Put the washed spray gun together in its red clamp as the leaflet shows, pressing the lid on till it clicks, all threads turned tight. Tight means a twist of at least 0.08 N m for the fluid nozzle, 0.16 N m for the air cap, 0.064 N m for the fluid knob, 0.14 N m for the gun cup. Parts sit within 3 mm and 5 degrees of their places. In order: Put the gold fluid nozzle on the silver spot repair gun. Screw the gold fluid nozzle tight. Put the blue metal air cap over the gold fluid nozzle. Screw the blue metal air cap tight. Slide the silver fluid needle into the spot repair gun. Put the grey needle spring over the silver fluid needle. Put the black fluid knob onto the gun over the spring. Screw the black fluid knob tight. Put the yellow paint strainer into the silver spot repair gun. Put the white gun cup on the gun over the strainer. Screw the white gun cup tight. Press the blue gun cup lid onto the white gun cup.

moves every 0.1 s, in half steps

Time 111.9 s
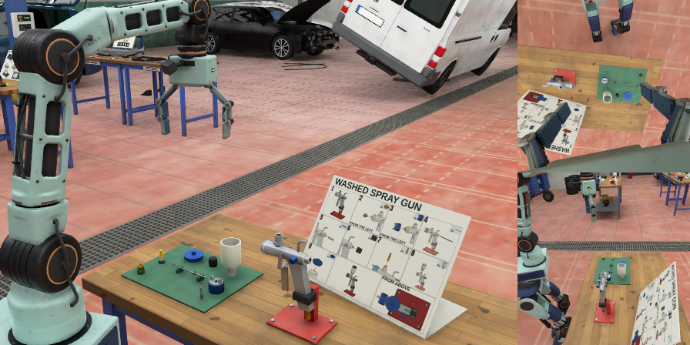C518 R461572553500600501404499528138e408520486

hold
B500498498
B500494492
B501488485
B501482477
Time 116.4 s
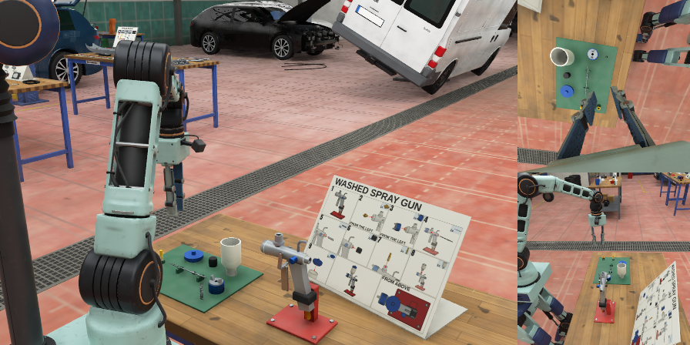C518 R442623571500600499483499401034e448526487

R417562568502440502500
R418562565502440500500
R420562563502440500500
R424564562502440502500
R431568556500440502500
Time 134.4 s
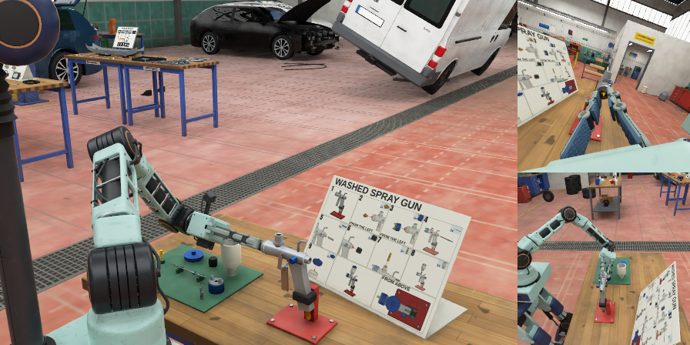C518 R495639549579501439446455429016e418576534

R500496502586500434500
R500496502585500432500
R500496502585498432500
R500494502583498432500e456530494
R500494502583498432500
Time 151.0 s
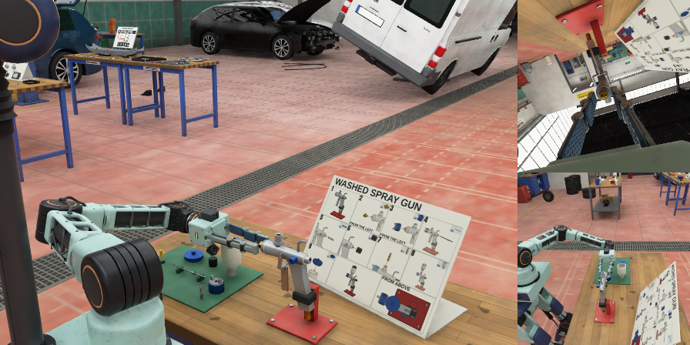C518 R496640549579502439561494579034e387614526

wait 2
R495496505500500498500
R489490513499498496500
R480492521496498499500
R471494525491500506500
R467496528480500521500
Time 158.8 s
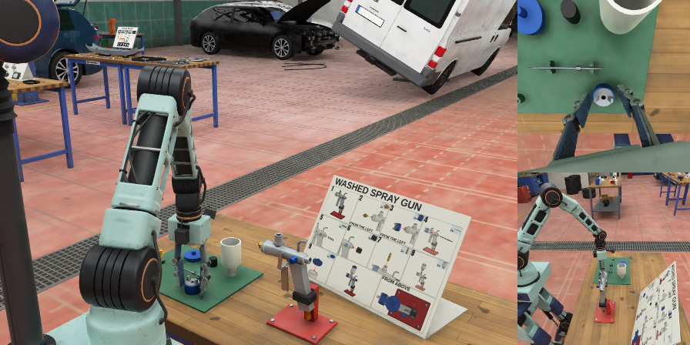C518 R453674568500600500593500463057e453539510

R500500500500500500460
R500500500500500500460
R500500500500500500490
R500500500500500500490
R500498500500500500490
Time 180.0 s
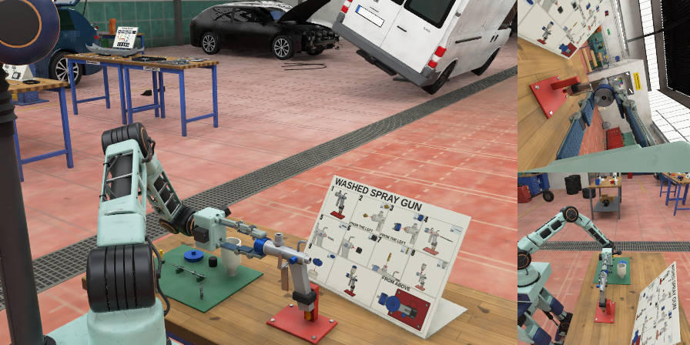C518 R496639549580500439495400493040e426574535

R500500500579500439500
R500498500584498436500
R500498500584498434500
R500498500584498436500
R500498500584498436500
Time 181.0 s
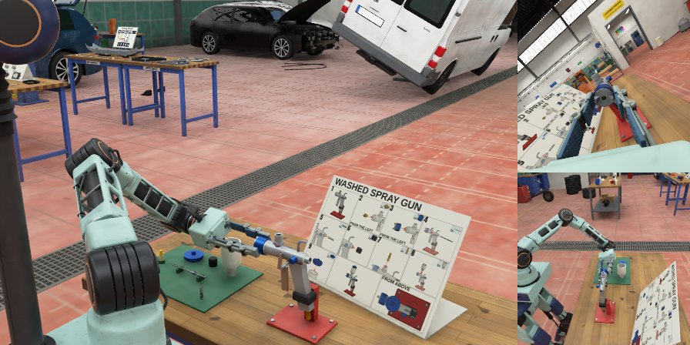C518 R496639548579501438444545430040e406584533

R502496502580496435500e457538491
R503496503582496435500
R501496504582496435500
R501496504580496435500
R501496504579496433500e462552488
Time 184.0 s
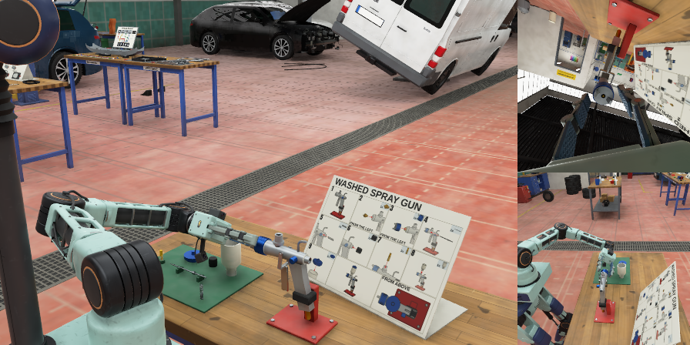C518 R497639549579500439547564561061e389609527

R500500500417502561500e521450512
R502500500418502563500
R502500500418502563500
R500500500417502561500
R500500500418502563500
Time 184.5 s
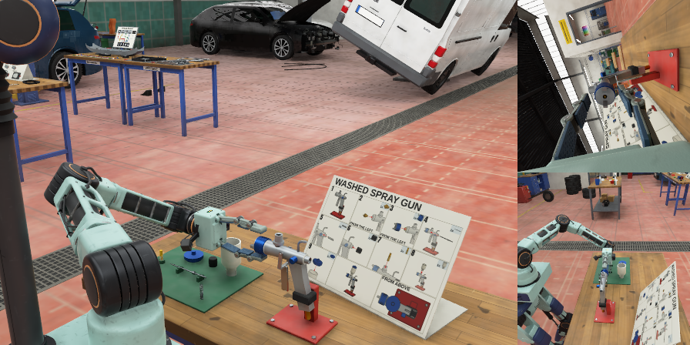C518 R497639549579499439494599492061e396595530

R502500500418502563500e533460509
R502500498417502561500
R500502500417502561500
R500502500416502564500
R500502500418502563500
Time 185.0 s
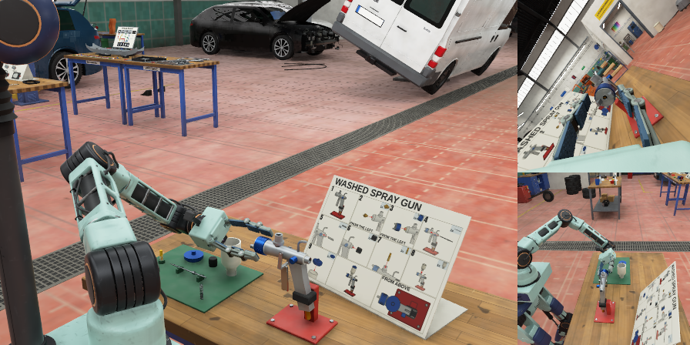C518 R497639549580500439447547429061e406584533

R500500498418502563500e534474505
R502500500416502564500
R502500498418502563500
R500502500418502563500
R500502500418502563500
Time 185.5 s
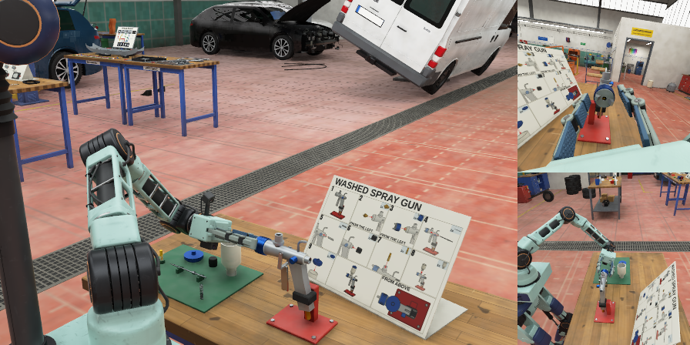C518 R497638549579500439447452430061e416578534

R500500500417502561500
R500500498418502563500e529488502
R500502498418500563500
R500500500418500563500
R502500500441502546500
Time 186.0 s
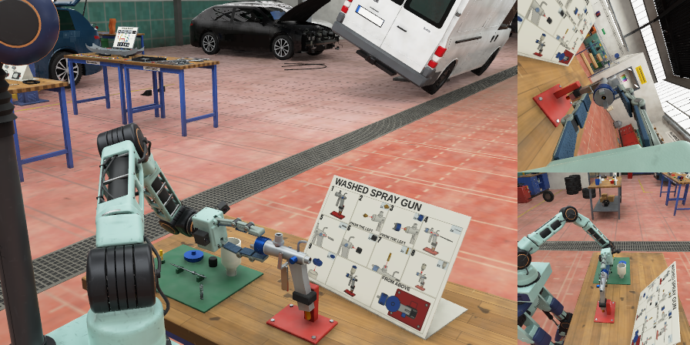C518 R497638549580500440494400492061e425574535

hold
R500500500495500503500
R498500500500500500460
R500500500502500500460
R500500500502500500460
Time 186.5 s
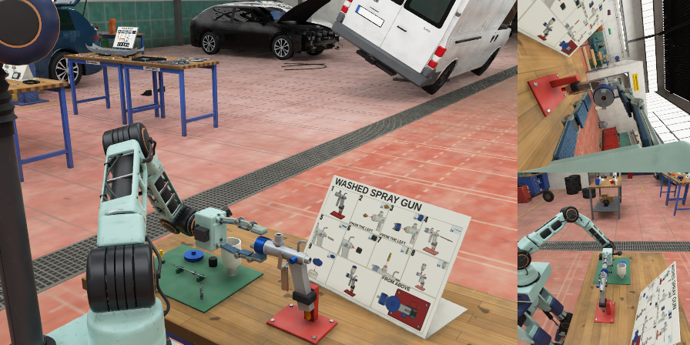C518 R497638549579500439502400503055e427574535

R500500500500500500460
R500500500500500500460
R500500500500500500490
R500500500500500498490
R500500500524500480490
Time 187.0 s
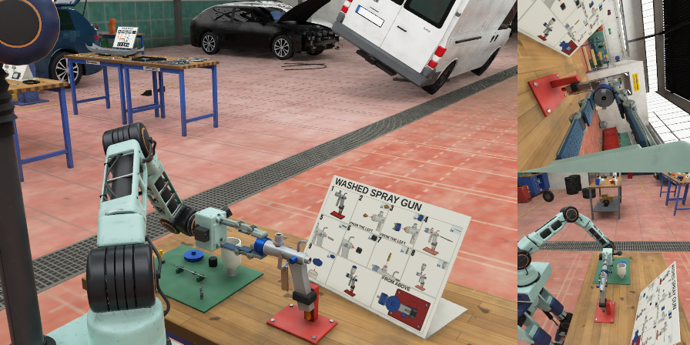C518 R497639549579500439502400503040e427574535

R500500500558498456500
R500500500575498440500
R500500500582498437500
R500498502582498437500e460514497
R500500502580498437500
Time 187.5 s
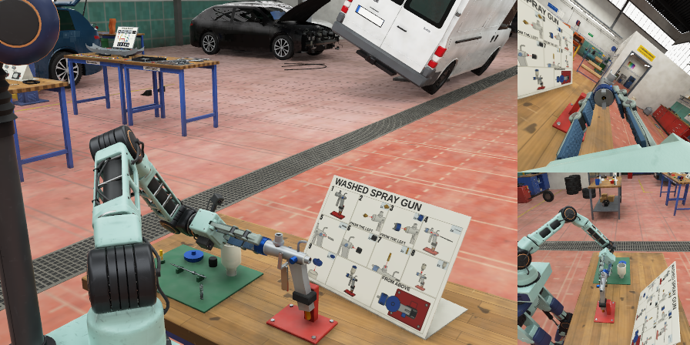C518 R497639548579500439456430443040e419576535

R500498502580498437500
R500498502582498437500
R500498502582498437500e458524495
R500498502580496437500
R500498502580496437500
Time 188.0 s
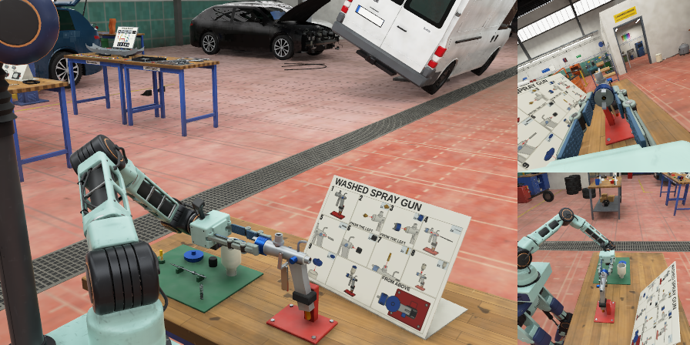C518 R497639548579500438439519423040e409582533

R501498504582496435500
R501498504580496435500
R501496504580496437500e457538491
R501496504580496435500
R501496504580496435500
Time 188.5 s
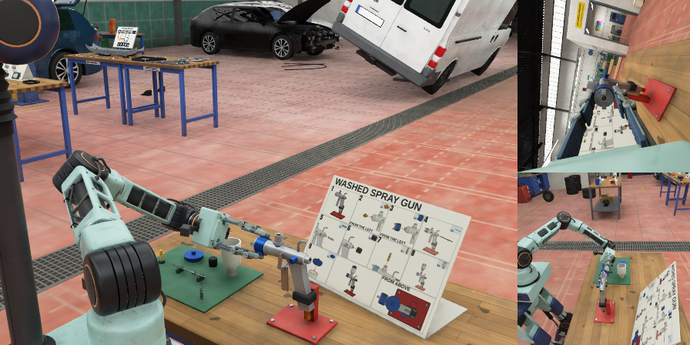C518 R497639548578501438474592469040e399591531

R501496506580496435500
R501496506580496435500
R501494506580496435500
R501494506579496433500e468562487
R501494506579496433500
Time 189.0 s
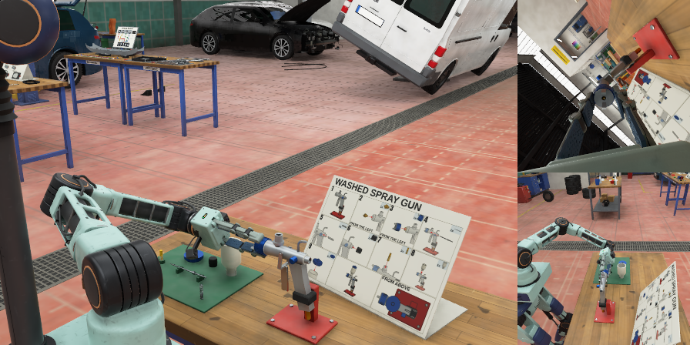C518 R497639548579502438531585542040e391603529

R501492506580496435500
R501492506569498442500
R501492506555498451500
R499492504541498462500
R499494504530498471500
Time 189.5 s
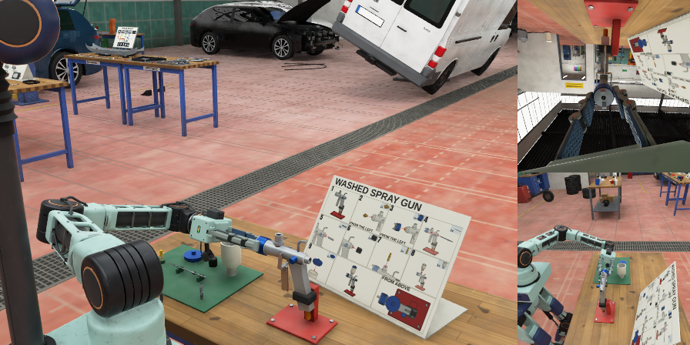C518 R497639548579501438559526576040e387615526

R499494504518498482500
hold
R499496504503498495500
hold
R500500500500500500500
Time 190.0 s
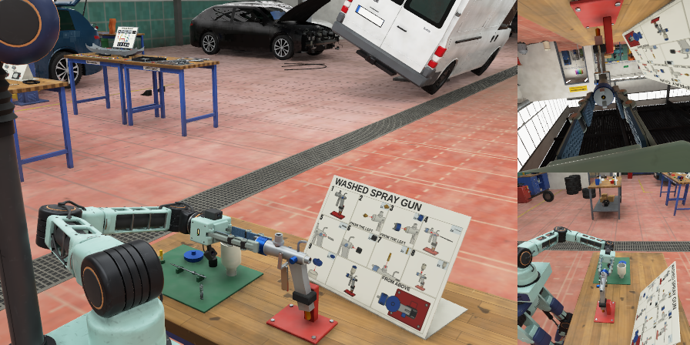C518 R497639548579501439561516578040e387617526

hold
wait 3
R500500500500500500513
hold
hold
hold
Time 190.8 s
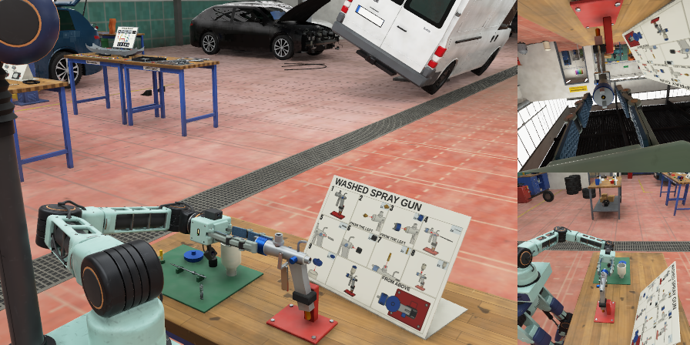C518 R497639548579501439560516578053e387617526

hold
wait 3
R493498508
R487496515500498498500
R474494522498498502500
R463494529496500509500
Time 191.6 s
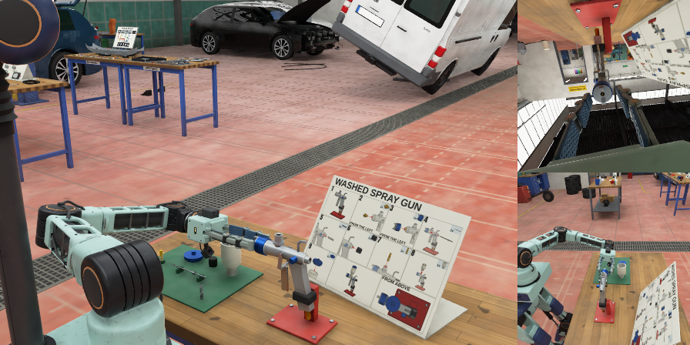C518 R494638551580501439560516579053e387616525

R455488537487500525500
R450484542477498544500
R446476543468492567500
R449474540463486582464
R453476537464480588500
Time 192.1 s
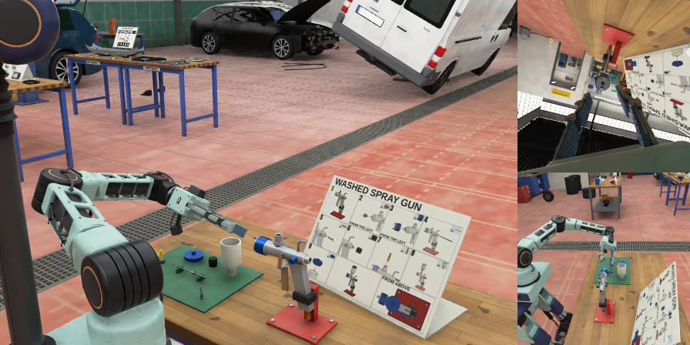C518 R480633562577525442536558573053e389593526

R461486535472474584500
R466498532485470581500
R471510527496470575500e542400476
R475518524503470571500
R477522524509468568500
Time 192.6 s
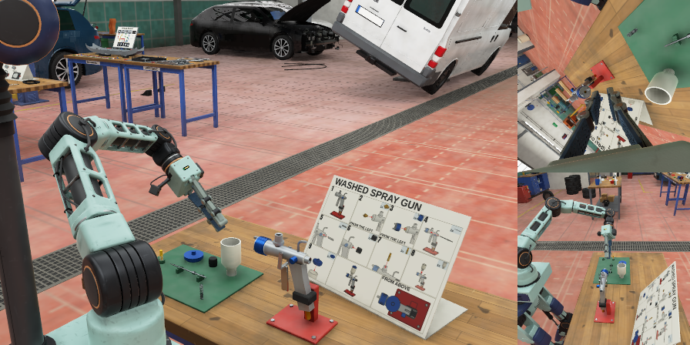C518 R471633570557570457465568564017e401564521

R479522523512464565500
R479522523516462562500
R477522524521460559500
R479524523523456556500
R480528519521446551500e567450469
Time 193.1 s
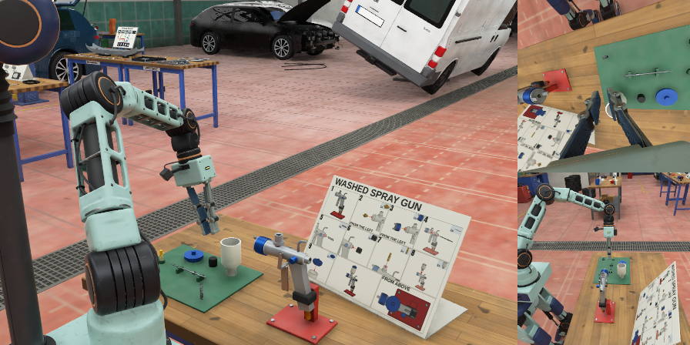C518 R465639576520597485416525548017e419543511

R483536516517436541500
R488546511510422528500
R495554507506408517500
R497564503502398510500
R498566500501394504500e531512518
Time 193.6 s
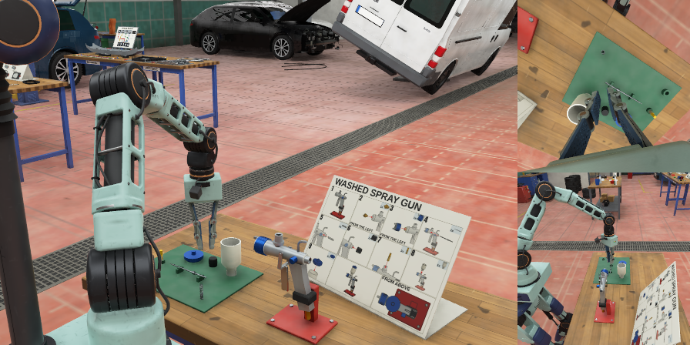C518 R462652579500600500403500475017e433539510

R500560498500404500500e523514520
R500550500500420500500e522512516
R502532500500444500500e519508510
R500520498500466500500e511506506
R500510498500484500500e505502503
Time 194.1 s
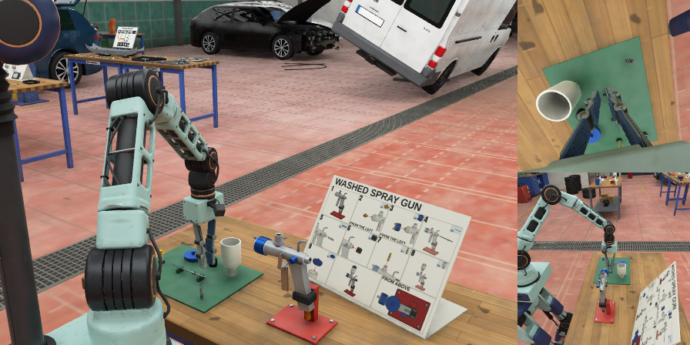C518 R462664579500600500438500422017e438542514

hold
hold
hold
R502510498
R503522495
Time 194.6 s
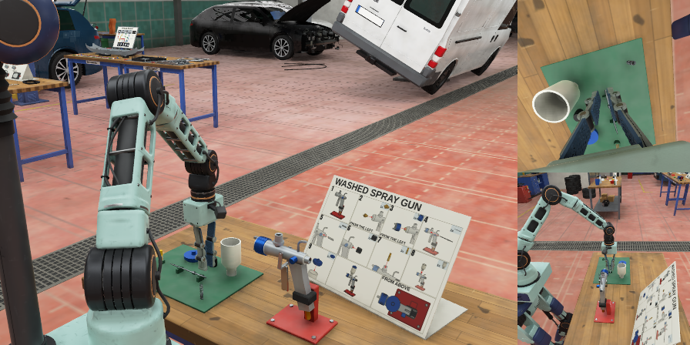C518 R462666579500600500439500421017e438542514

R503536495500498500500
R503540495
R502534498
R500522500
R500510500
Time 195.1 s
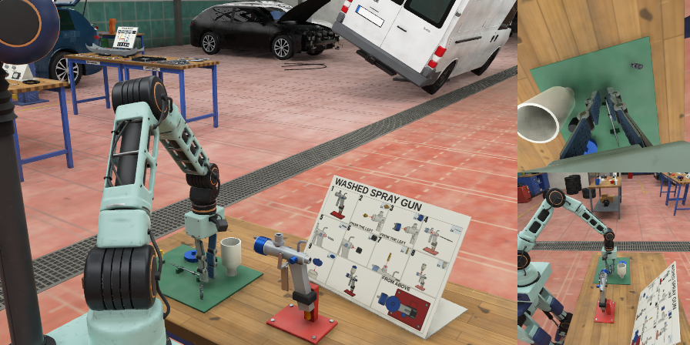C518 R462674578500600500440500420017e439546518

hold
hold
R500500500500500500482
hold
hold
hold
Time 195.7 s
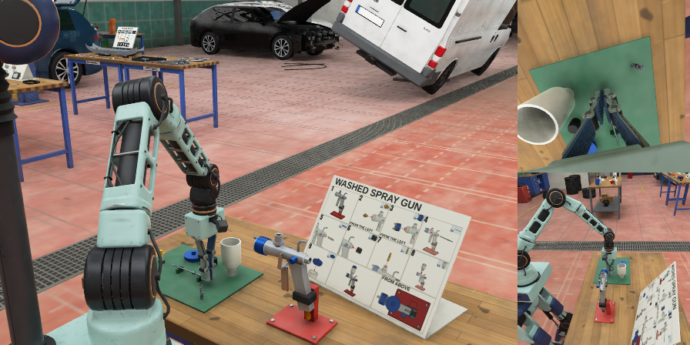C518 R462674578500600500440500420003e439546518

hold
hold
hold
R500494500
R500484500
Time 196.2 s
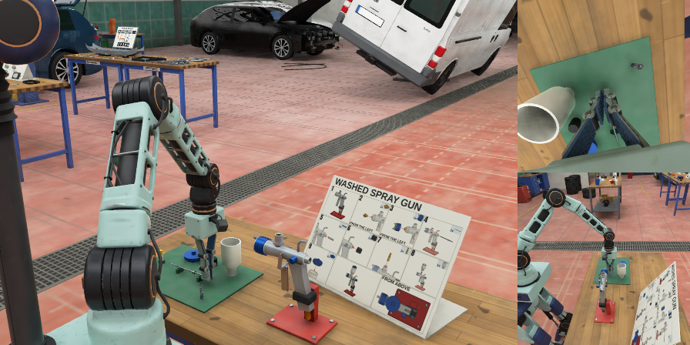C518 R462673578500600500440500420002e439546518

R500464500
R500444498
R502420498
R505402495e494462456
R516392488e497460449
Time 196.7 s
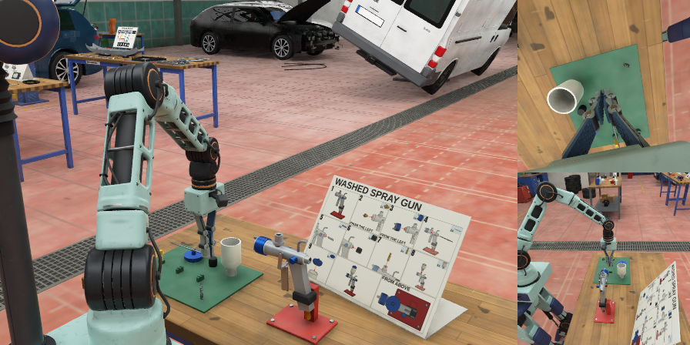C518 R463653577500600500440501420002e438538509

R528390477e506460443
R543394464e514462442
R553402453
R560406446498502500500
R565410442
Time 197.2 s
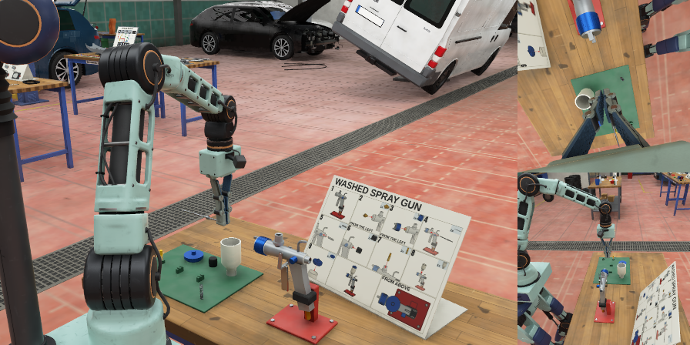C518 R476626566500600501440501420002e442527492

R572424439
R580440435
R587462429
R594478426498500500500
R600490423
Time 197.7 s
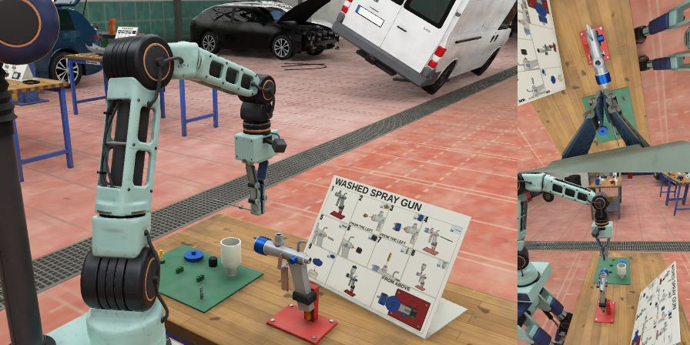C518 R499614547500600500440500420002e448523481

R601494420
R603496420e520502498
R603498420
R602498422
R603498420
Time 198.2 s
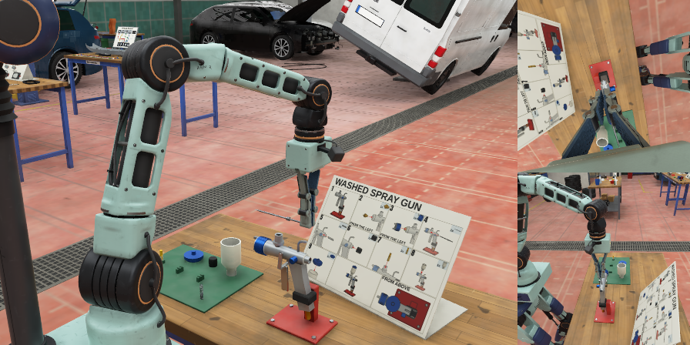C518 R527613526500600500440500420002e455524480

R602500422
R598504423
R594516426
R586528434
R568538446e548524520
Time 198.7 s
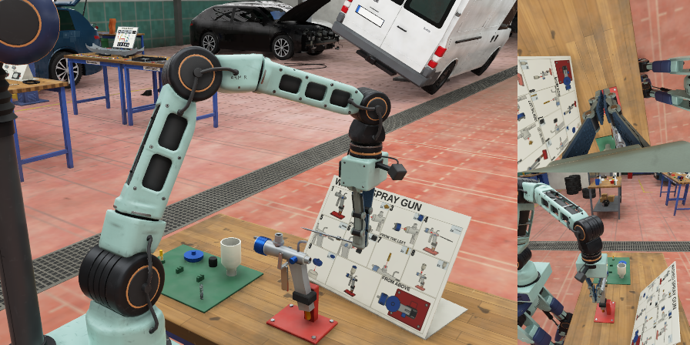C518 R553617506500600501440500420002e469529483

R551540460498500498500
R528532477
R514522489
hold
hold
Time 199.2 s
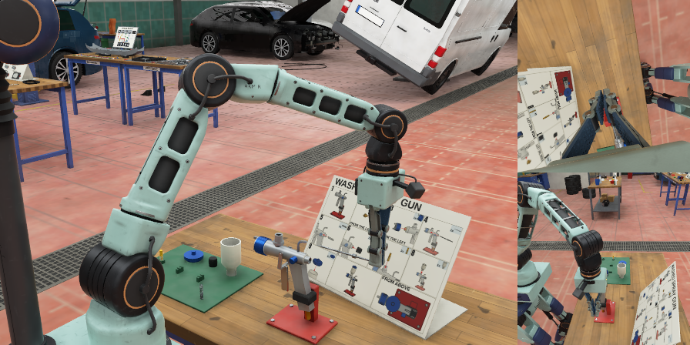C518 R558623502500600500440500420002e475532486

hold
R500500500
R500504500
R498518502
R497534505
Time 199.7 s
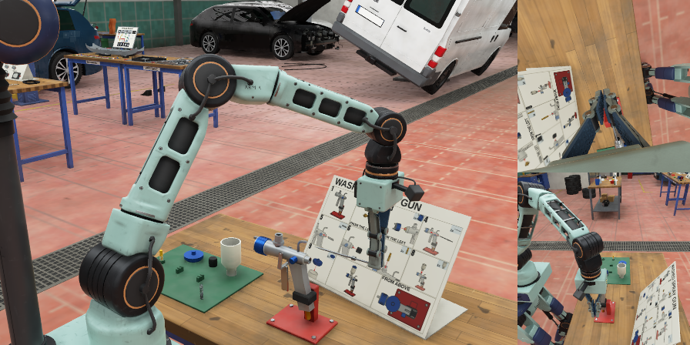C518 R558626502500600500440500420002e475532486

R497548505
R495552505
R492536508
R487516513
R481502516
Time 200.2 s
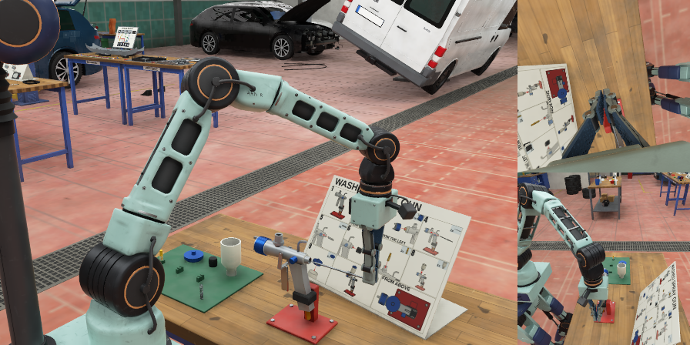C518 R556635505500600500439500420002e476534489

R477500517
R474500520
R474498520
R477498517
R481500515
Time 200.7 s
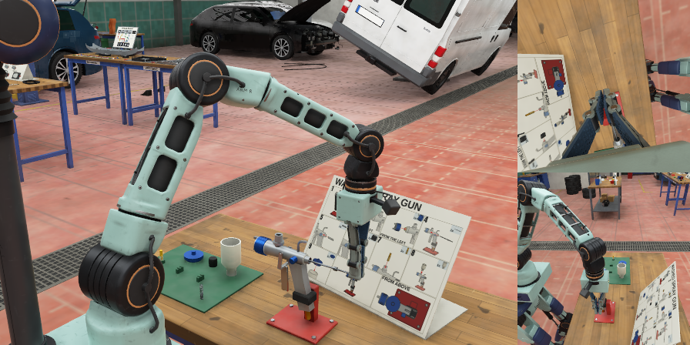C518 R549635510500600499440500420002e472532488

hold
R497500503
R500500500
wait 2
R498500500
R496500501
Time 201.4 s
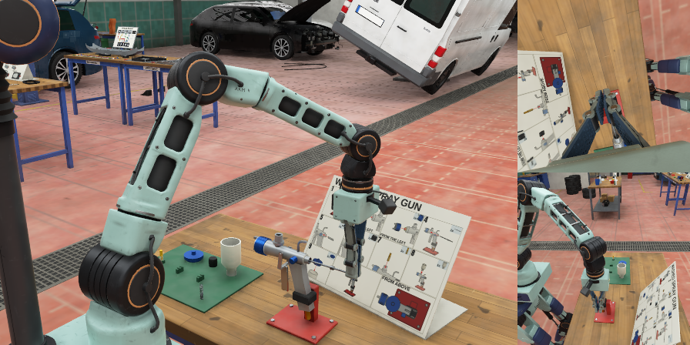C518 R548635511500600499439500420002e471531488

R494500501
R495500503
R493500506
R491500506
R493500506
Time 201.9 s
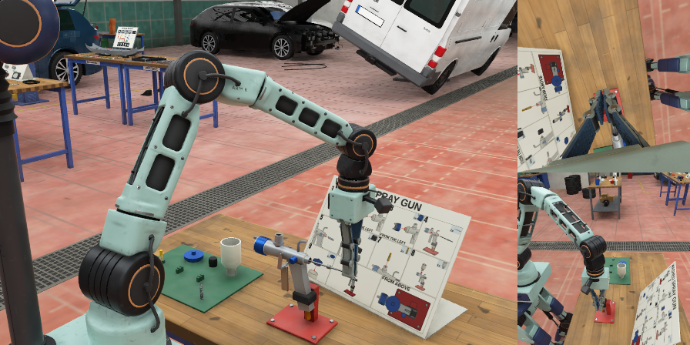C518 R546635512500600499439500420002e470531488

R493500506
R493500506
R493498504
R497498503
hold
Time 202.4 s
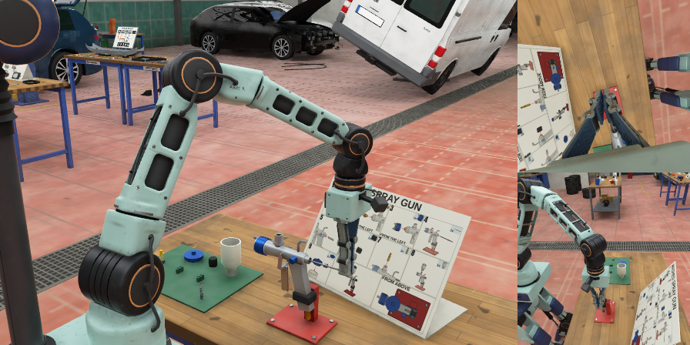C518 R545635513500600499440500420002e469530488

hold
R493500506
R484500512502500500500
R474500520e480494504
R467498526
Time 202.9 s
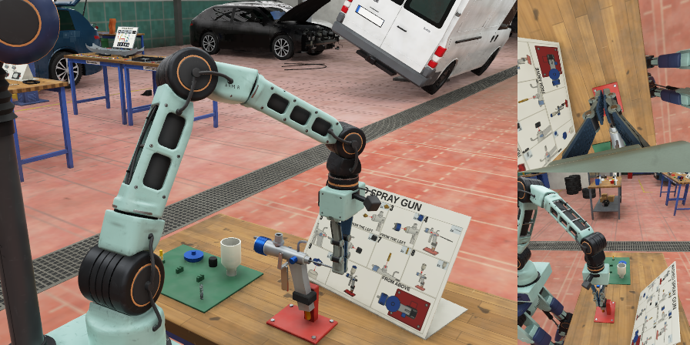C518 R541635516500600500439500420002e466529488

R464498531
R463500529
R465500526
R467500528
R474500522
